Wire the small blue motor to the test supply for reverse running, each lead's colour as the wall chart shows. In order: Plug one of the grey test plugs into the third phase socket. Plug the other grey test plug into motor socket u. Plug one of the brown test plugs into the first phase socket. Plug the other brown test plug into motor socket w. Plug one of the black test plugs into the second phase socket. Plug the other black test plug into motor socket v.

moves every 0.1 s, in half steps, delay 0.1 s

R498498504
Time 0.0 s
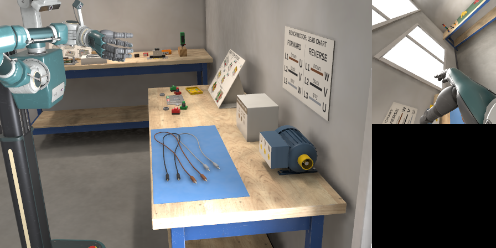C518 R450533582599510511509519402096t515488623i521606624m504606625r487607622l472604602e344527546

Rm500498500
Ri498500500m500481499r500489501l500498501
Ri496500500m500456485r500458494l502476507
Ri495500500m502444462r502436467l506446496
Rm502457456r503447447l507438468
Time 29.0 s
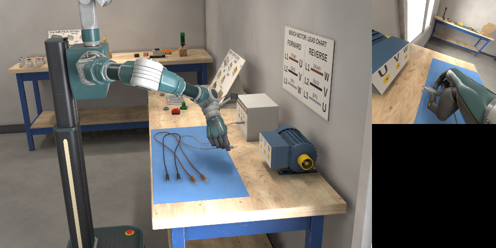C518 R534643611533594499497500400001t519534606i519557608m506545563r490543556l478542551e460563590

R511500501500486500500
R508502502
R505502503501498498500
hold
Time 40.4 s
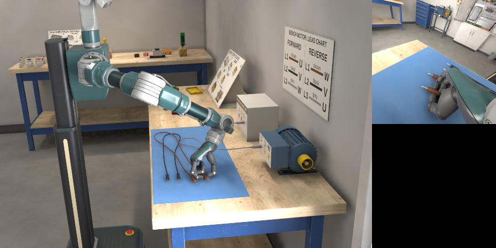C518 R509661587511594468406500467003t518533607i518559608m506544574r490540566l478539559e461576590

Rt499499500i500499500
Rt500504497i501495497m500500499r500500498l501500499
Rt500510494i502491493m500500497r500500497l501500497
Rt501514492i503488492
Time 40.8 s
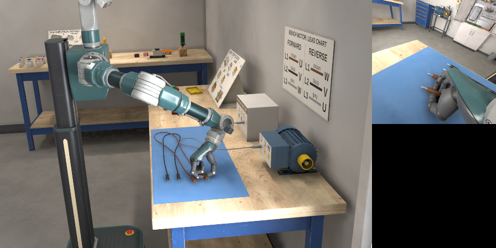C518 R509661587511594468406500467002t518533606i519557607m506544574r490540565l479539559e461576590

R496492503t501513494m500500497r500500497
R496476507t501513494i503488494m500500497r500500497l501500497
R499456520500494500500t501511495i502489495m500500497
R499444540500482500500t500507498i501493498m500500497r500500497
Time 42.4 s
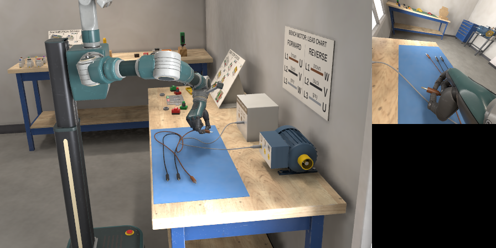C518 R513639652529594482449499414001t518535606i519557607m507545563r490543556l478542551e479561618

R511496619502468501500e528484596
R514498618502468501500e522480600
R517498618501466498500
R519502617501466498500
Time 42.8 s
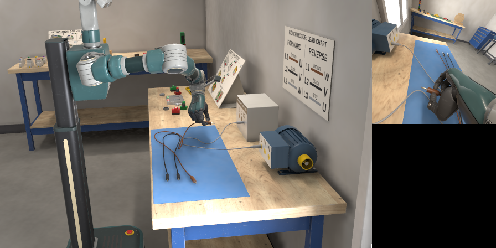C518 R516638673531594489467500406001t518535606i519557607m507545563r490543556l478542551e483558633

R522506616500466500500
R528510614500464500500
R531514603501464498500i501494497
R533518583501466498500t501508496i501492496e499528558
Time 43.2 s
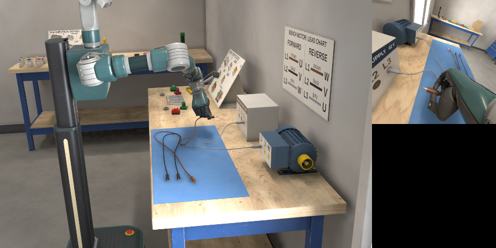C518 R521640696533594496491499400001t518535606i519557607m507545563r490543556l478542551e485560652

R533516558500474500500t502509496i502491495
R529516536502482501500t502511495i502490494
R524512519501490498500t502512494i502489494
R514510508t501508496i501493496
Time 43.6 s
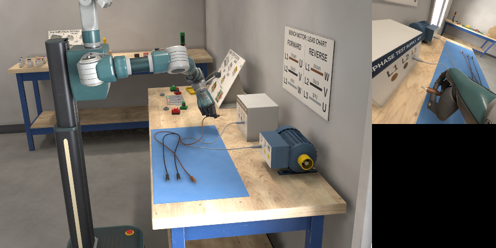C518 R528643707533594502508500400001t518535606i519557607m507545563r490543556l478542551e484565662

R505504503t501505498i501495498
hold
hold
hold
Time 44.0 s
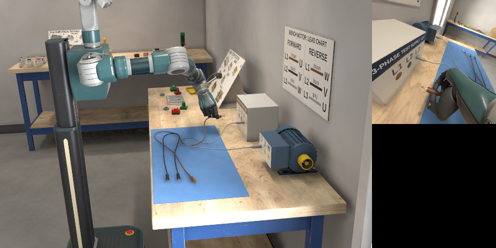C518 R529644708534594503509500400001t519534606i519557608m507545563r490543556l478542551e484566663

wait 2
R515500501
R532500503e499520506
R552502505500502500500e501542512
R558502506500504500500
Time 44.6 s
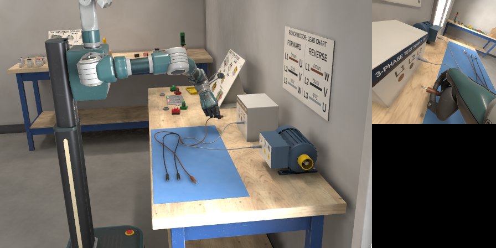C518 R533644708534594503509500400001t519534606i519557608m507545563r490543556l478542551e484567664

R554500504
R542498506t501507497i501493496e492542514
R525498504t501509496i501492495e496546507
R512502499t501507497i501493496e496532503
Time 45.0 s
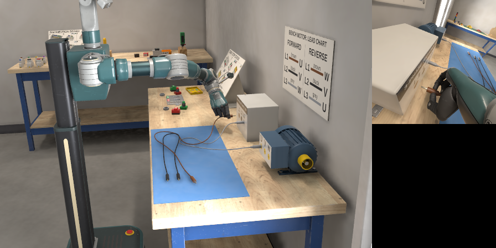C518 R544644709533594502507500400001t519534606i518557608m507545563r490543556l478542551e484574668

R504500500t501506497i501494497e498512504
Ri501495497
hold
hold
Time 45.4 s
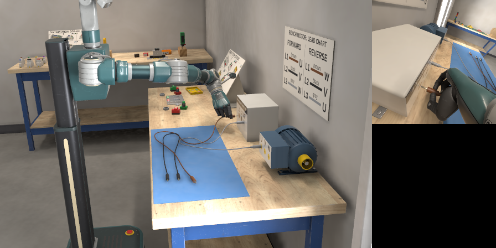C518 R546645709533594502507500400001t519534606i519557608m507545563r490543556l478542551e483579668

hold
R500498500
R502498501
R504498502e498516508
R504498502e498518508
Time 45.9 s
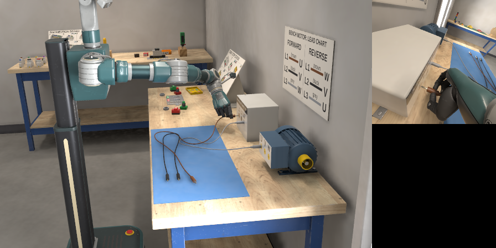C518 R546645709534594502507500400001t519535606i519557607m507545563r490543556l478542551e483578668

R504500500e498518508
R506500501e496514507
hold
hold
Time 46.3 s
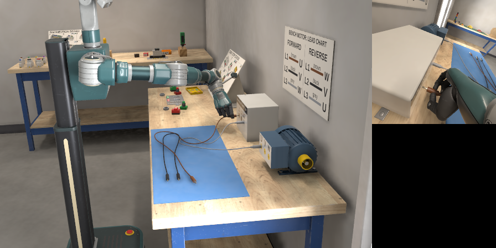C518 R548645709533594502507500400001t519535606i519557607m507545563r490543556l478542551e483581669

Ri501494497
Rt501505498
Rt501506498
Rt502509496i502491495
R499498502t502513493i503487492
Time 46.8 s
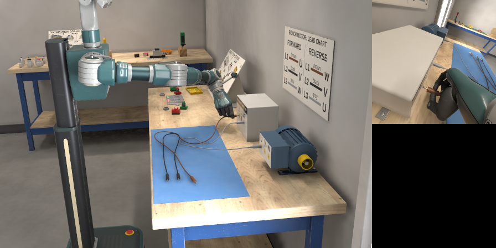C518 R548645709534594502507500400001t519534606i519557607m507545563r490543556l478542551e483582669

R501496503t502516491i503485491e498510508
R507496504t502517490i503484490e494514511
R510498503t503518489i504484489e496514516
R514498503t503518490e496508520
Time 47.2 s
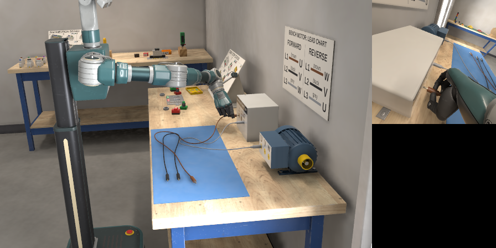C518 R548644710534594502507500400000t518535605i519557607m507545563r490543556l478542551e482583669

R516500504
R514498503
R517498502
R519498503
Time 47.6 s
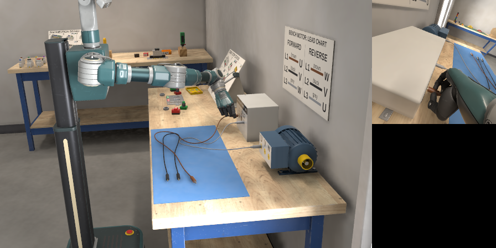C518 R550644710533594502507500400000t518536605i519557607m507545563r490543556l478542551e482584672

R519498503
Rt503517490i504483489
hold
hold
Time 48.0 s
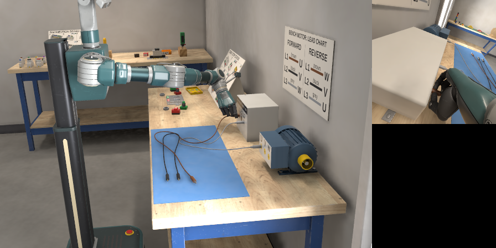C518 R552644710534594502507500400000t516536605i518557607m507545563r490543556l478542551e481584674

R502498501
R496498500
R494498499
R493498501
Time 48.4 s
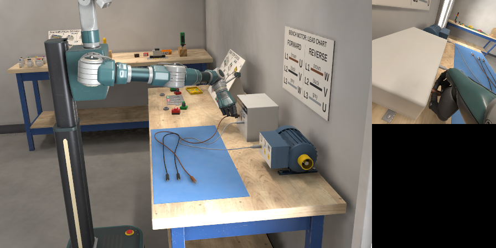C518 R552644710534594502507500400000t516536605i519557607m507545563r490543556l478542551e481584673

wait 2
Rt503513493i503486492
Rt502509496i502490495m500501499r500500499l500500499
Rt502507497i502492496
R496500500
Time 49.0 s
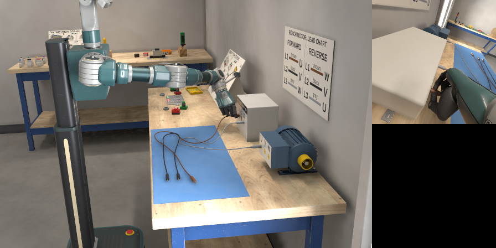C518 R551644710534594502507500400000t517536605i519557607m507545562r490543556l478542551e482584672

Rt501507496
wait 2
R495500502
hold
Rt501510495i501490494m500499501r500500501l500500501
Rt501512494i501488493
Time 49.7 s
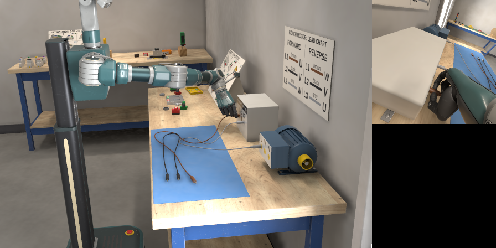C518 R551644710534594502507500400001t518535605i520557608m507546562r490543555l478542550e482584671

Rt501513493i501487492
Rt501515491i501485490l501500500
R497498501500500500500t501512493i500486491
Rt500504498i499495498l501500500
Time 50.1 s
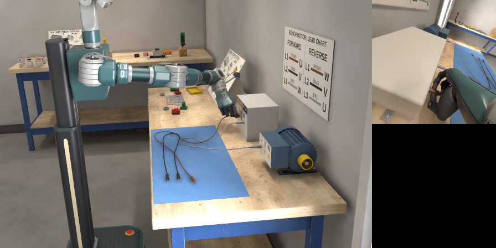C518 R551644710534594502507500400000t518535605i521557608m507545563r490543556l478542551e482584671

R497498501t500499500i501500500l499500500
Rt500498500i501502500
Rt500498500i501502500
Rt500497500i500502500
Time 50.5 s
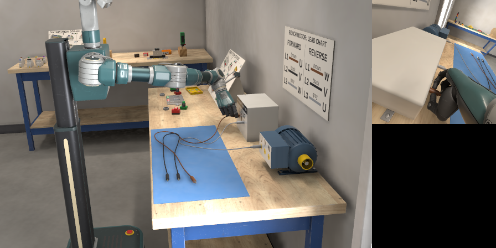C518 R551644710533594502507500400003t518534606i521559608m507545563r490543556l477542551e482584671

Rt500497500i500503500
Rt500498500
R496492500i500503500m500500502r500499501l501500501
R494480499i499502500m500499506r500500503l501499503
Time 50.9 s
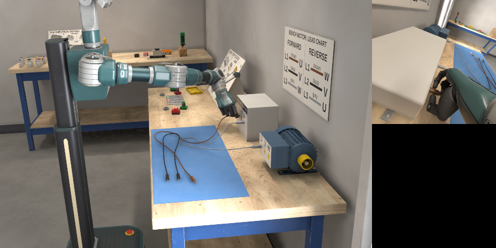C518 R551644710533594502507500400008t518531605i521562608m507545563r490543556l477542551e482584672

R487466491500504500500t500500501i498501500m500498507r500499504l501498505
R476458481500510500500m500499507r500497504l501498506
R461458463500518500500i498500500m500500506r500498506
R450464444500528500500r500500504l501500502e511472440
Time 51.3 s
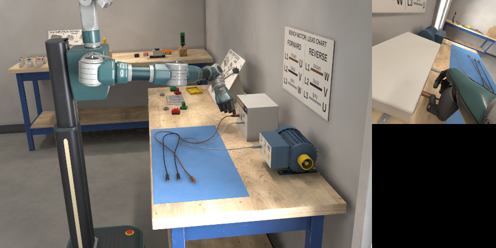C518 R548638708534594501503500400007t518531606i519563608m507543571r490541561l478540556e483581668

R443472424500536500500r500501504l500500502e512458434
R442478413498538499500r500500502e510444430
R441484406498536499500l500500501
R443490402500534500500m500500501r500499501l501500501
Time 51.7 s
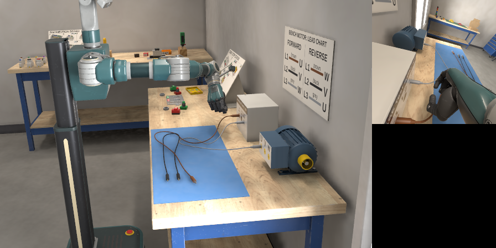C518 R536632689534594492477500403008t518531606i518563608m507544573r490541565l478540559e486571650

R444494400499532502500
R446496401499532502500l501499501
R449498400499532502500
R451500399500532500500
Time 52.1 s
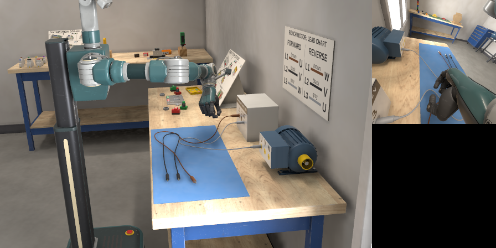C518 R526631672531594486458500409008t518531606i518563608m507543574r490540566l479539560e484570635

R451502399499530502500e476394451
R451504399499528502500e473378461
R453498396498532499500e469416447
R453506393500532500500e464480419
